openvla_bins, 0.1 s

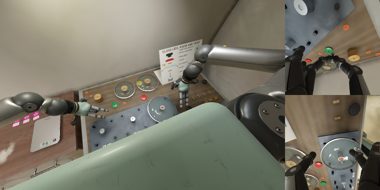R 237 -8 673, -8 53 84, 30 82 -48, 90, tips 0 -54 145, 23 101 130, 0 53 147, -23 103 129. L -309 91 623, 24 18 95, -89 -36 29, 0, tips 0 10 145, 23 -79 145, 0 -8 146, -23 -81 144. Base. Camera 733, 0 -51 -86

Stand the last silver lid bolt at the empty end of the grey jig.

128 128 128 128 128 128 182 128 128 128 128 128 128 128 128 128 128 128 128 132 142 123 128 129 129 0 128 128 128 128 128 128 128 128 128 128 128 128 128 128 128
